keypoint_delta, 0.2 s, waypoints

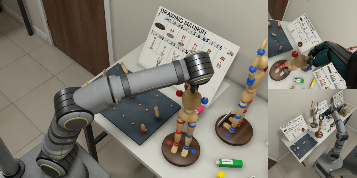R 179 702 616, 1 100 0, 38 -1 92, 9, tips 13 28 105, 20 50 106, 6 49 105. Base. Camera 1885, -1 76 65, 100 1 0

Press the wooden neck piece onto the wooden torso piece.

R500510500505501508498501491t502506498i499496499m500499500 B501500500
